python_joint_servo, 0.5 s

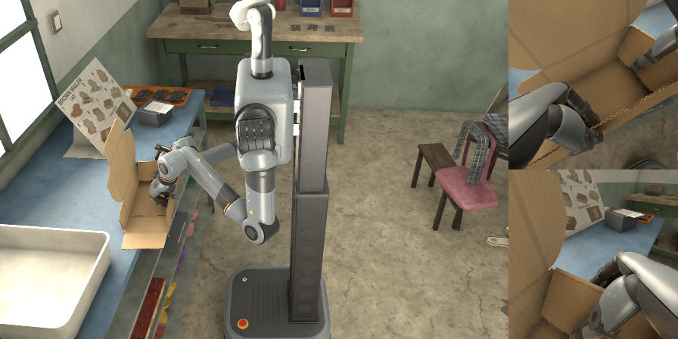R joints -9 12 -42 110 -44 -88 129, 470 -152 882, 55 12 -83, 21 -98 0, 43, tips 18 -2 124, 24 58 124, 6 56 124, -13 53 121. L joints -6 14 -40 127 4 -88 48, 386 28 890, -29 -28 -91, -96 4 29, 0, tips 17 -37 123, 24 -51 125, 6 -52 125, -13 -52 121. Torso joints 727. Base. Camera 38 1290 1981, 3 -79 -61, -100 -2 -2
right.servo_j([-0.151, 0.211, -0.731, 1.923, -0.776, -1.539, 2.249])
right.gripper.move(0.043)
right.move_thumb(0.018, -0.002, 0.124)
right.move_index(0.024, 0.058, 0.124)
right.move_middle(0.006, 0.056, 0.124)
right.move_ring(-0.013, 0.053, 0.121)
left.servo_j([-0.113, 0.236, -0.696, 2.214, 0.074, -1.542, 0.829])
left.gripper.move(0.000)
left.move_thumb(0.017, -0.037, 0.123)
left.move_index(0.024, -0.051, 0.125)
left.move_middle(0.006, -0.052, 0.125)
left.move_ring(-0.013, -0.052, 0.121)
torso.move(0.727)
base.move(0.000, 0.000, 0.000)

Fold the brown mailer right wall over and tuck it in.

right.servo_j([-0.168, 0.206, -0.708, 1.953, -0.736, -1.512, 2.252])
right.gripper.move(0.000)
right.move_thumb(0.019, 0.044, 0.116)
right.move_index(0.022, 0.029, 0.114)
right.move_middle(0.006, 0.037, 0.118)
right.move_ring(-0.013, 0.048, 0.119)
left.servo_j([-0.109, 0.233, -0.693, 2.211, 0.082, -1.551, 0.829])
left.move_thumb(0.023, -0.067, 0.109)
left.move_index(0.023, -0.034, 0.116)
left.move_middle(0.006, -0.047, 0.122)
left.move_ring(-0.013, -0.048, 0.119)
